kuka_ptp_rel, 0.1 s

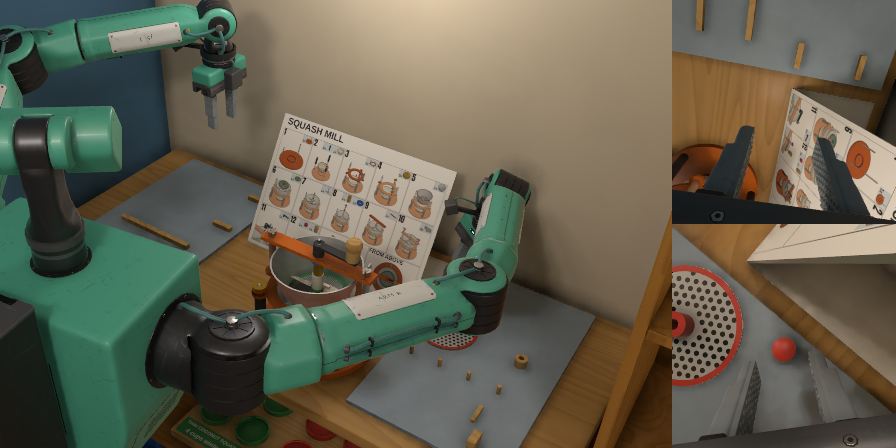R joints 84 40 -89 50 -73 97 -122, 707 -398 61, -25 28 -93, 75 66 0, 39. L joints 117 24 -101 76 -67 96 -46, 656 117 323, 1 1 -100, 99 -14 1, 47. Torso joints 621. Base. Camera -575 -683 1108, 74 33 -58, 42 -91 3

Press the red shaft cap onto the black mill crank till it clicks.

R: GRIP(38.4)
